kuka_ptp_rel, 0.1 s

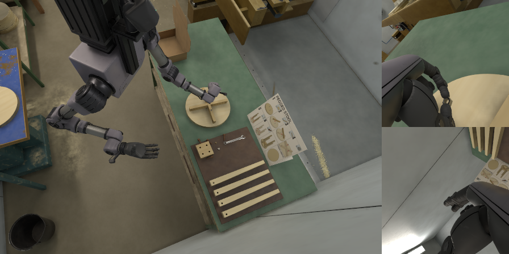R joints -50 15 135 0 25 -172, 310 -285 1374, 53 17 83, 81 18 -56, 96, tips 15 -12 123, 26 105 124, 5 106 125, -16 106 122, -40 102 103. L joints 15 6 57 -30 -84 112, 434 435 954, 0 0 -100, 30 -96 0, 2, tips 16 -33 108, 22 -56 109, 5 -44 62, -12 -42 56, -28 -40 51. Torso joints 738. Base. Camera 591 -510 2409, -12 38 -92, 91 42 5

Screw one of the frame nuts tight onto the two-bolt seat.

R: PTP_REL {A1 0.07, A2 -0.01, A3 -0.02, A4 -0.03, A5 -0.03, A6 0.04}
L: PTP_REL {A1 0.22, A2 -0.58, A3 0.10, A4 0.43, A5 -2.62, A6 3.49}
L: GRIP(0.0)
